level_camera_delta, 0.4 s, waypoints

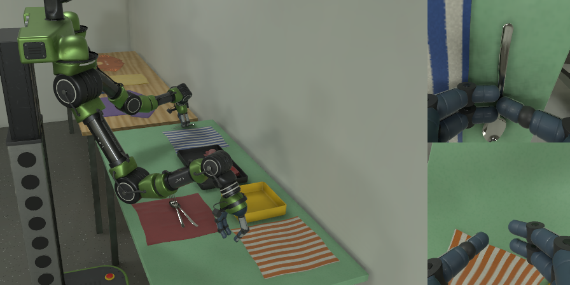R 82 869 1170, 0 100 0, -77 0 64, 22, tips 0 -20 145, 12 19 147, -12 19 147. L -137 1007 2345, 13 99 6, -41 0 91, 0, tips 0 7 128, 12 -8 130, -12 -7 130. Base. Camera 1014, 1 43 90, 100 -3 0

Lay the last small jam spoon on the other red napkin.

R500500500500500500499t500500500i500500500m500500500 L500497500t500498499i500502499m500501499 B500500500
